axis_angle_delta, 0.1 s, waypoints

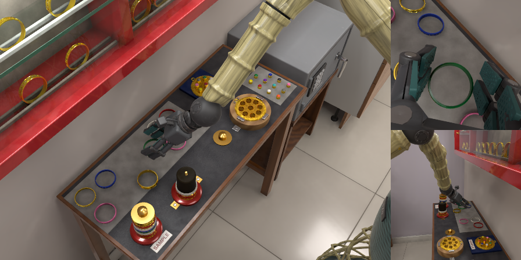R 861 -65 99, 68 21 -70, 31 -95 1, 65. Base. Camera 480 608 1193, 20 -56 -80, -94 -34 0

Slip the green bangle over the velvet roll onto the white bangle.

position: -6.2 3.7 3.0; rotation: 0.14 0.94 0.32 0.2; gripper: 6.2
base: 0.0 0.0 0.0
